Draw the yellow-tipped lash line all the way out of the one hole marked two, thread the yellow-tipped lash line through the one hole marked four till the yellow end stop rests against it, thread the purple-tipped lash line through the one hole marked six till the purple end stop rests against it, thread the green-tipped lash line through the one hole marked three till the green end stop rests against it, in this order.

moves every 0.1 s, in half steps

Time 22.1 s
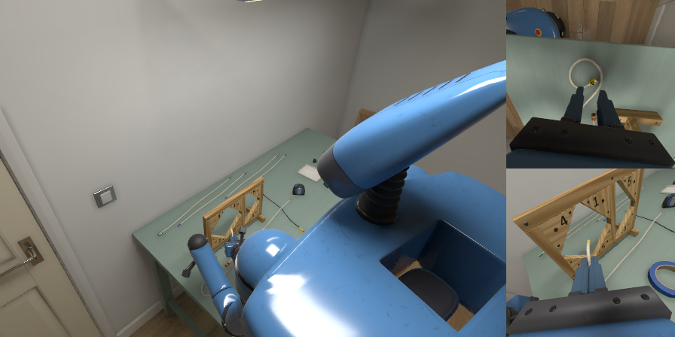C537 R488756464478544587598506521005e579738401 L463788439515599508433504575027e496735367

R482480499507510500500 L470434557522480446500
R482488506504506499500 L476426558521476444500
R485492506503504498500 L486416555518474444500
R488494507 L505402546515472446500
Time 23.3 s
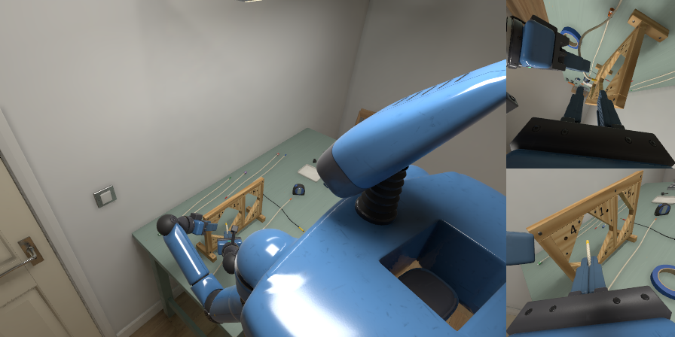C537 R482753465484541590599504516005e571735402 L468734461556560557421519558027e484730372

L495488506518512521500
L497494502508504511500
hold
hold
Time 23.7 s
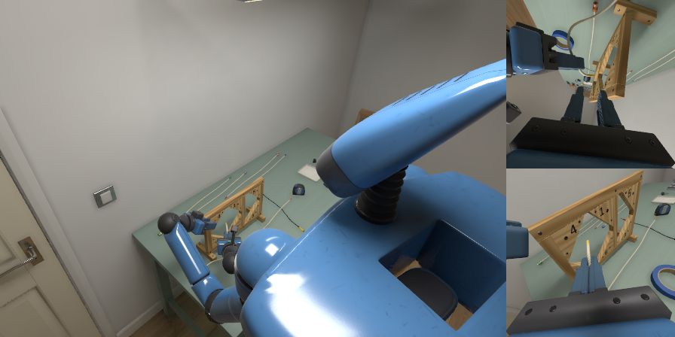C537 R482753465484541590599504516005e571735402 L467733462553561559423506563027e484730372

hold
hold
hold
hold
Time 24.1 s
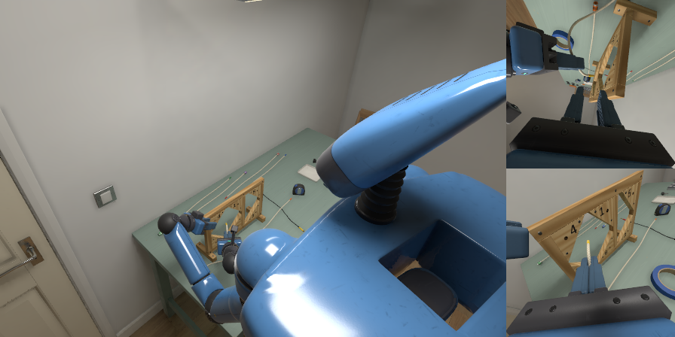C537 R482753465484541590599504516005e571735402 L467733462553561559423506563027e484730372

hold
hold
hold
hold
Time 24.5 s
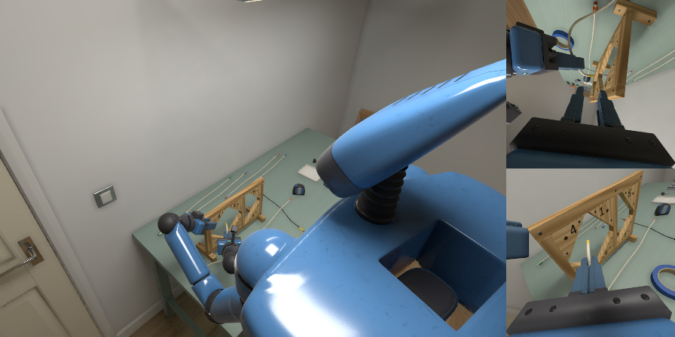C537 R482753465484541590599504516005e571735402 L467733462553561559423506563027e484730372

hold
hold
R498500501502490503500
R495502504506480505500
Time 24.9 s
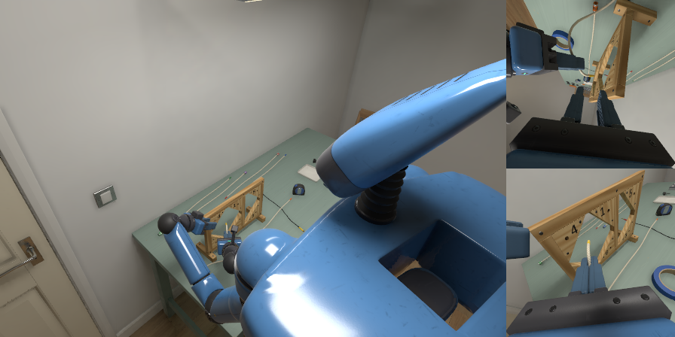C537 R482753465481540590598505519005e572736402 L467733462553561559423506563027e484730372

R494502505510474507500
R494502505514468509500
R492504506517466510500
R492504506520466510500
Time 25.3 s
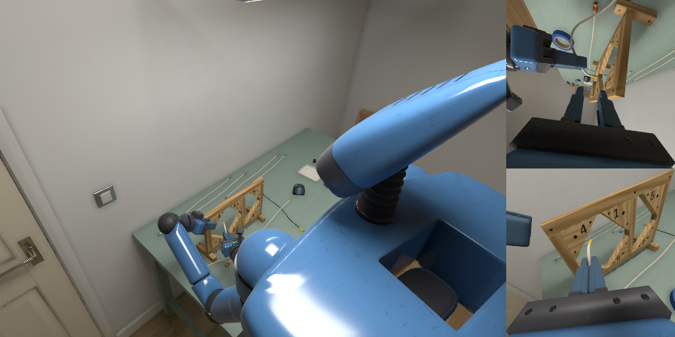C537 R481754466462531587592507538005e583739401 L467733462553561559423506563027e484730372

R492502506523468511500
R492502506526472511500
R492504503522478509500
R496504501516484508500
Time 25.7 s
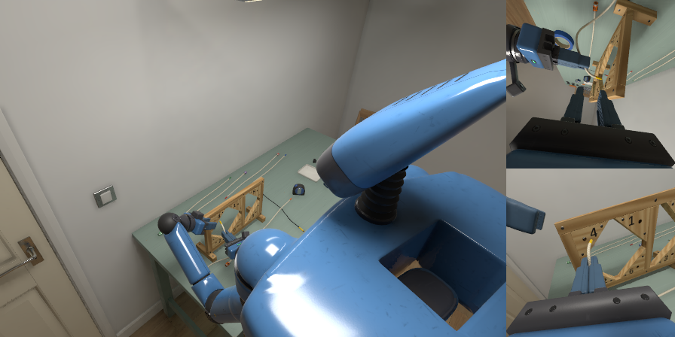C537 R478754468440511579580505560005e591740401 L467733462553561559423506563027e484730372

R497500500509492506500
hold
R500498500500500500500
hold
